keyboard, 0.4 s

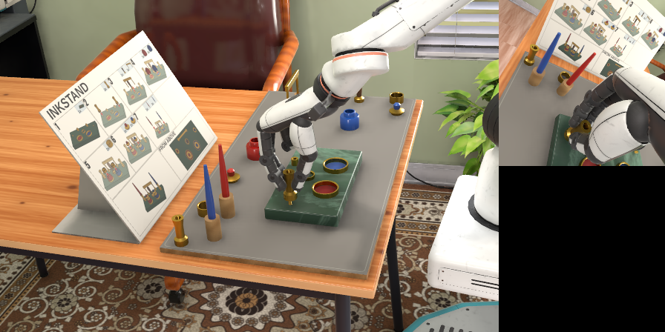R 18 678 1124, 0 100 0, -82 0 57, 6, tips 22 52 176, 34 78 178, 9 80 177, -14 60 80, -31 59 73. Camera 1513, -4 50 87, 100 8 0

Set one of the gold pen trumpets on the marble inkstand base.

> a1 f6 i1 x6
